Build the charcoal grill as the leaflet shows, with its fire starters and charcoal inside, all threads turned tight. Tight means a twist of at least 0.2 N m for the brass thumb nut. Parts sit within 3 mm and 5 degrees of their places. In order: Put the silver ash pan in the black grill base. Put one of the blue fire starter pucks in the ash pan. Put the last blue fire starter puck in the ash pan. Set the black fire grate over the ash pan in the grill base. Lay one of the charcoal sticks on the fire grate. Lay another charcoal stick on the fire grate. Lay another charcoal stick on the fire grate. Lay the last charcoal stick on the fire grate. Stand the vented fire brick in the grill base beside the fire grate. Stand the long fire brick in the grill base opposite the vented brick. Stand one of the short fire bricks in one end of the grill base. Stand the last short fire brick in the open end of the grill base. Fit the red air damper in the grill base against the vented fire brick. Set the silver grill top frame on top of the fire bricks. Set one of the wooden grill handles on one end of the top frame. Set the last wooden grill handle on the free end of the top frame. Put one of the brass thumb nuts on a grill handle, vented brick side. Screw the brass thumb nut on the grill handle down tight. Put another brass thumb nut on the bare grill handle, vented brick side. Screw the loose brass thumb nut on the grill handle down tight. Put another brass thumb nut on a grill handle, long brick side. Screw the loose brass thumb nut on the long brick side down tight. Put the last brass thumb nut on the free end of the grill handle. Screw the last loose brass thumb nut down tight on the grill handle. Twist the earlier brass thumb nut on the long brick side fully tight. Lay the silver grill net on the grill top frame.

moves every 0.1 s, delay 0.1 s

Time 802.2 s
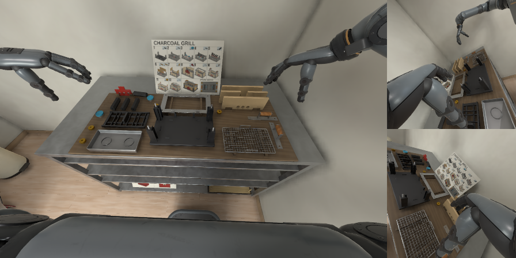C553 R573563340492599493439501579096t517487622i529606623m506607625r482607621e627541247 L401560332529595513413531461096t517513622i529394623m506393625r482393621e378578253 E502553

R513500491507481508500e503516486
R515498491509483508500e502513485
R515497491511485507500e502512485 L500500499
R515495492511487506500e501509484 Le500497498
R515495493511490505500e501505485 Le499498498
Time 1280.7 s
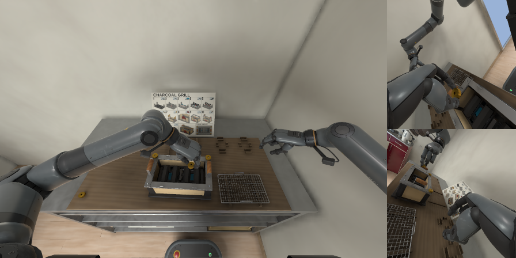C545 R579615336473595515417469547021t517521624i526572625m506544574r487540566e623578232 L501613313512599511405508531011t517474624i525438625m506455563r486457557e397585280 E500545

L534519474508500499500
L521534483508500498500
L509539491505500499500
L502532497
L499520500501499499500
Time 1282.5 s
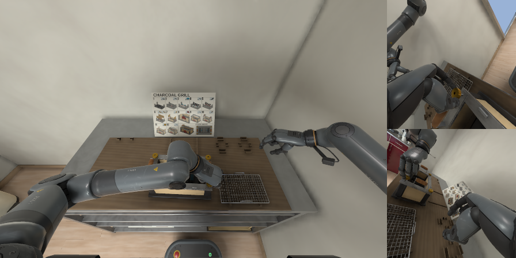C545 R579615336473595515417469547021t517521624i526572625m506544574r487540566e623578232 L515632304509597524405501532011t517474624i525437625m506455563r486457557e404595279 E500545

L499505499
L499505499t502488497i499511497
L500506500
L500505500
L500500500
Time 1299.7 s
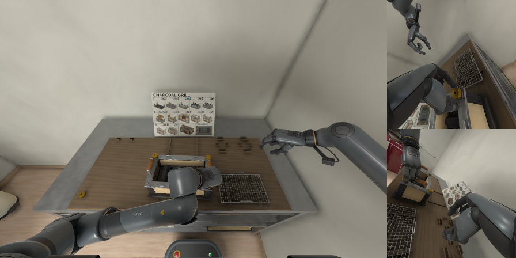C545 R579615336473595515417469547021t517521624i526572625m506544574r487540566e623579232 L514635305496596527406506466018t517477623i526430625m506456575r487460567e412614258 E500545

hold
L499501499
L499502499501501501500t500498500i500502500
Lt500495500i500504500
L499500500
Lt500496500i500504500
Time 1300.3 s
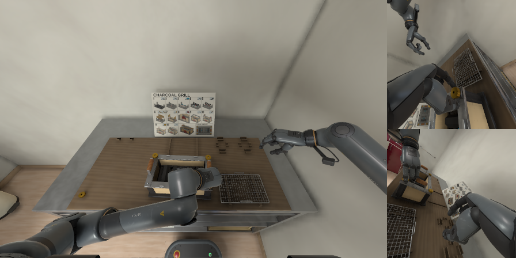C545 R579615336473595515417469547021t517521624i526572625m506544574r487540566e623579232 L514636305496596527406505467014t517474623i525433625m506456575r487460567e412614258 E500545

Lt500501500i500504500
Lt500494499i499506499
Lt502481494i499518493m500500497r500500498
Lt504468488i498529486r500500497
Lt504467486i497531484m500500497
Lt505467486i497532484m500500497r500500497
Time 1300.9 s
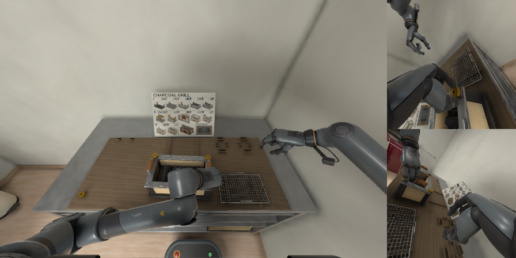C545 R579615336473595515417469547021t517521624i526572625m506544574r487540566e623579232 L514636305496596527406505467008t515471623i525436624m506456572r487460564e411614258 E500545

Lm500500497r500500497
Lm500500497
Lt510471488m500500497r500500497
L499499497500501500500
L499499497500506500500m500500497r500499497
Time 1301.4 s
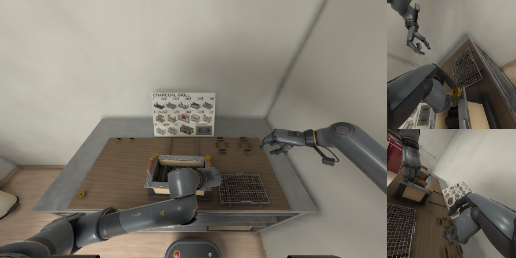C545 R579615336473595515417469547021t517521624i526572625m506544574r487540566e623579232 L514636305496596528405506469004t511467622i525438624m506456567r487460559e411614258 E500545

L499499498500512500500
L499499498500516501500t512471487m500500497r500499498
L499499497499517501500
L498500496499517500500
L498500496499516500500m500499499r500499499e491487511
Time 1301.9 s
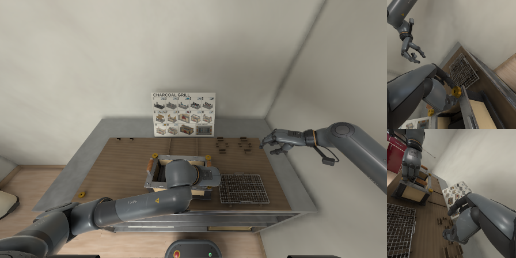C545 R579615336473595515417469547021t517521624i526572625m506544574r487540566e623579232 L514636305503596528400505493004t515467622i525437624m506456564r487459557e406607264 E500545

L499500495500516500500
L499500495500516500500
L498500495499513500500
L498500495499509501500
L498500494499507501500
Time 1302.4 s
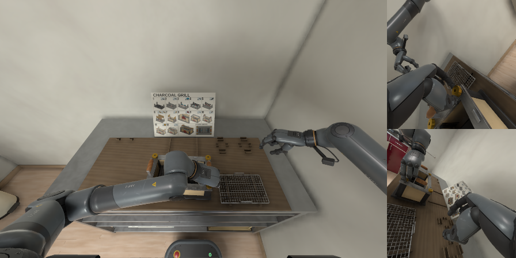C545 R579616336473595515417469547021t517521624i526572625m506544574r487540566e623579232 L514636305509596527401505516005t517467622i525436625m506455563r486458556e403602270 E500545

L498500494499507500500t506472488r500499500
L498500494499507500500
L498500494499506500500
L498500494499506501500
L497500494499507501500
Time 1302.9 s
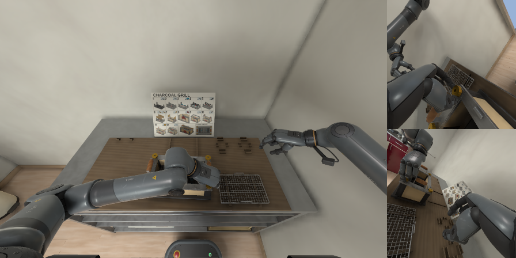C545 R579616336473595515417469547021t517521624i526572625m506544574r487540566e623579232 L514636305512596525403505525005t517467622i525437624m506455563r486457556e403599273 E500545

L497500494500507500500
L497500494500506500500
L497500494499506501500
L497500494499507501500
L499499498500500500500
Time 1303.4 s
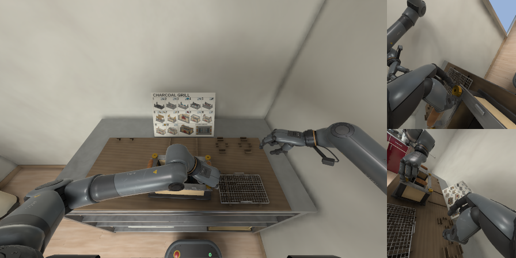C545 R579616336473595515417469547021t517521624i526572625m506544574r487540566e623579232 L515636305514596525406505535005t517467622i525436625m506455563r486457556e402597276 E500545

hold
Li497532483
hold
hold
hold
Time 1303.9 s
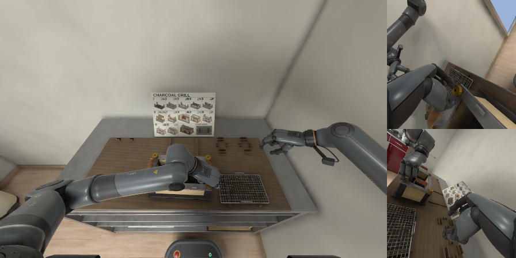C545 R579615336473595515417469547021t517521624i526572625m506544574r487540566e623579232 L515636306514596525405505532005t517467622i525437624m506455563r486457556e403597275 E500545

L498499497500504500500
L498499497500508500500
L498499497500510500500
L498499497500511500500
L498499497500511500500
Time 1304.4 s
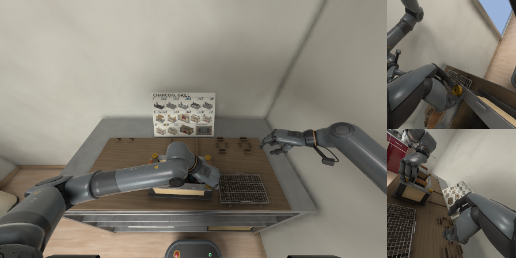C545 R579616336473595515417469547021t517521624i526572625m506544574r487540566e623579232 L515636306517595524410505543002t516465622i525438624m506455563r486457556e402595278 E500545

L498499498500499500500t504474488i497530484
hold
Lt503487494i498526486
R495498499
L491500499i498526486
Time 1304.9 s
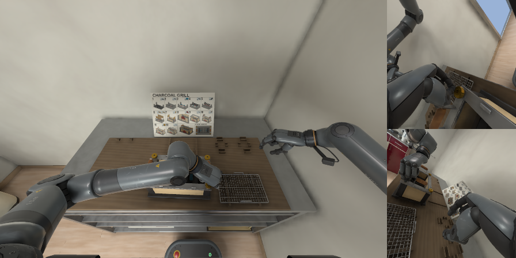C545 R579616336473595515417469547021t517521624i526572625m506544574r487540566e622579232 L516636306518595525409506542000t517446615i524445622m506455563r486457556e403595279 E500545

L491500499500500501500t503489495i498528485
L497499499500500500500t503489494 B500500500
Lt504488494i498529484
Lt505487493i498528483
Lt505487493
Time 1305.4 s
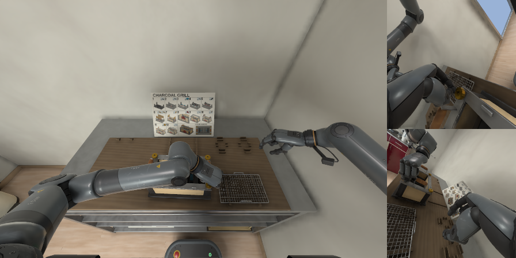C545 R579615336473595515417469547021t517521624i526572625m506544574r487540566e623579232 L517636306518595525409507542000t515446616i524448623m506455563r486457556e404596279 E500545

Li498528483
L498500500500500500500t506487493
hold
Lt506487492i498526484
hold
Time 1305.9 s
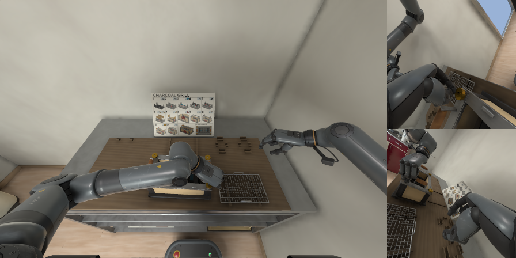C545 R579615336473595515417469547021t517521624i526572625m506544574r487540566e623579232 L518636306519595525409507542000t514446616i524450622m506454563r486457556e404596279 E500545

Lt505487491
L496499500t504490492i498523486m500501501
R498499500 Lt501503499i499508496m500502503r500502503
Lt497523504i501488503m500502508r500501505
Lt501532506i502477505r500503507
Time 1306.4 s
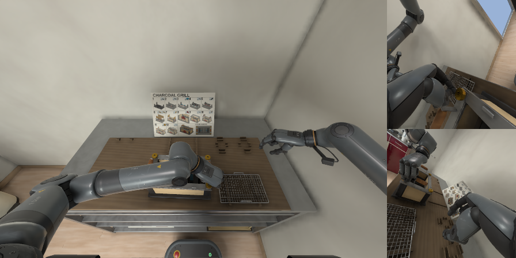C545 R579615336473595515417469547021t517521624i526572625m506544574r487540566e623579232 L518636306519595525409507542000t512451616i524448623m506456566r487458559e404596279 E500545

Lt502527505i502476504m500500506r500501506
Lt501516503i501486502m500500506r500501505
Lt502506502i501497500r500500503
Li500502499r500500502
hold
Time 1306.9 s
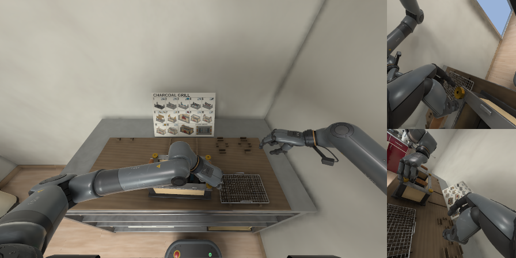C545 R579615336473595515417469547021t517521624i526572625m506544574r487540566e623579232 L517635306518595524409507542020t515479622i526428626m506457575r487460566e404596279 E500545

Li500501499
Lt501499500
L500500500t501499501
L497500499499497501500t502499501i500501499
L487501497498490503500t501499501
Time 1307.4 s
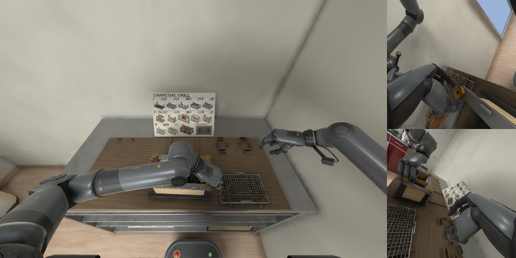C545 R579615336473595515417469547021t517521624i526572625m506544574r487540566e623579232 L517635306517595524409506540019t516479623i526429626m506457575r487460567e404596278 E500545

L481501496497484503500
L488500497498481501500
L496500499499481501500
L499501500500481501500
R500500501 L499500501501481500500i499506499
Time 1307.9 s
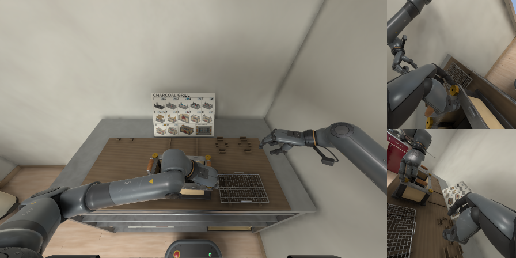C545 R579615337473595515417469547021t517521624i526572625m506544574r487540566e623579233 L512636305506597525400504508020t517478624i526425625m506457575r487460567e402601269 E500545

R499500501 L499500501501481500500i499507499
L499500500500484500500
L499500500500491500500i499507499
Li499508499
hold
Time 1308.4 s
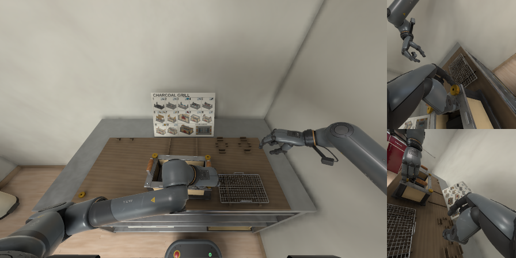C545 R579615337473595515417469547021t517521624i526572625m506544574r487540566e623579233 L511636304501597526401505486020t517478624i526427625m506457575r487460567e404607263 E500545

R500500500 Li499508499
Li499508498
Li499509498
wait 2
L502501501501501500500i499509498
L505502501502501500500t500498500i500505499
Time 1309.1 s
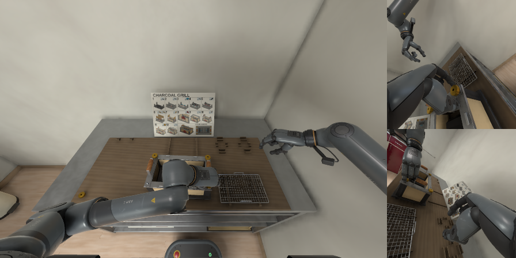C545 R579615336473595515417469547021t517521624i526572625m506544574r487540566e623579232 L512636304501597526401505486019t517478624i526428625m506457575r487460567e405608263 E500545

L504501501t500495500i500500501
Li500497501
Lt500496500
Lt500496500
Lt500496500
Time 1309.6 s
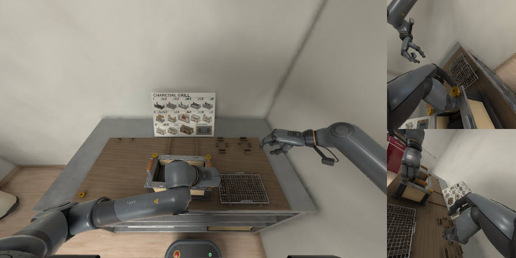C545 R579615336473595515417469547021t517521624i526572625m506544574r487540566e623579232 L513636305501596528401505487014t517473624i526429625m506457575r487460567e406608264 E500545

Lt500496500
Lt500497499i499505499m500500499
Lt502487496i499516496m500500498r500500498
Lt503475490i498527490m500500497r500500497
R500500500 Lt504467485i497532485m500500497
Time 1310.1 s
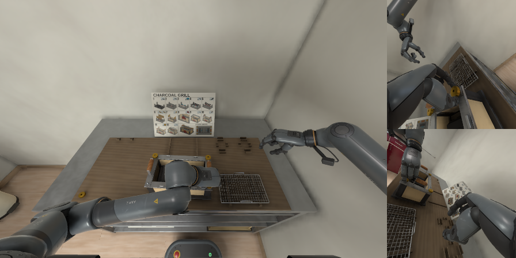C545 R579615336473595515417469547021t517521624i526572625m506544574r487540566e623579232 L513636305501596528401505487007t516469623i525434624m506456572r487460564e406608264 E500545

Lm500500497r500500497
Lt505467485m500500497r500500497
Lm500500497
Lt507468486m500500497r500500497
Lt511472488i498531486m500500497
hold
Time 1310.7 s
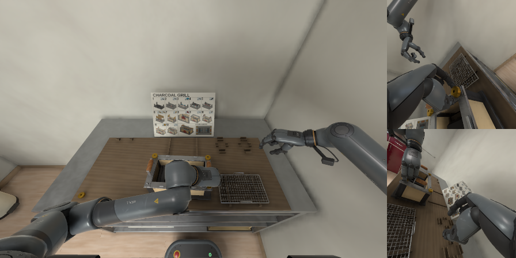C545 R579615336473595515417469547021t517521624i526572625m506544574r487540566e623579232 L513636305501596528401505487001t510464621i525436623m506456568r487459560e406608263 E500545

L499499497500501500500t513472487m500500497r500499497
L499499498500506500500
L498499498500512500500
L498499497500514501500t513472487m500499498r500499499
R499499499 L499500497500515501500
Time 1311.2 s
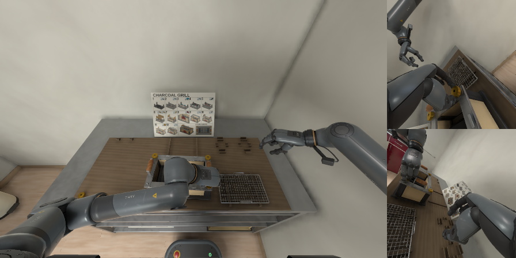C545 R579615336473595515417469547021t517521624i526572625m506544574r487540566e623579232 L514636305505596528400505501002t513464622i525435624m506456564r487458557e404604267 E500545

L499500497500515500500
L499500496500515500500
R500499498 L499500496499515501500
L499500495499516501500
L498500495499516500500
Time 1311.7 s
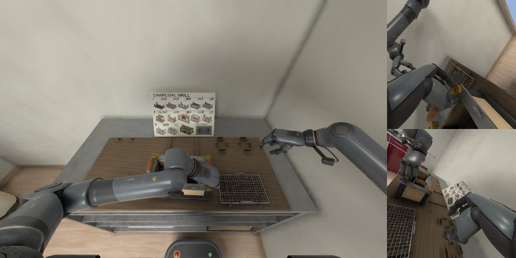C545 R579615336473595515417469547021t517521624i526572625m506544574r487540566e623579232 L514636305512596526404505527003t516465622i525435624m506455563r486458557e402596275 E500545

L498500494499515500500
L498501494499511501500i498532484r500499500
L498501493499508501500
L497501493499507500500
L497501493499507500500
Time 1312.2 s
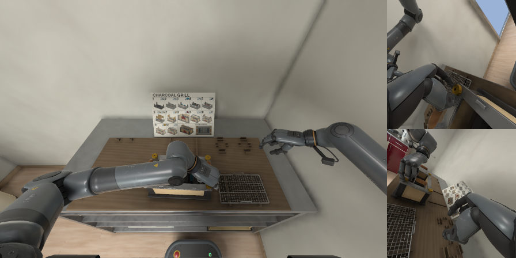C545 R579616336473595515417469547021t517521624i526572625m506544574r487540566e623579232 L514636306517596524410505543003t517465622i525435624m506455563r486457557e401592279 E500545

L499499498500498500500
Lt504477489i498528486
Li498522489
hold
Lt505481490i498523487
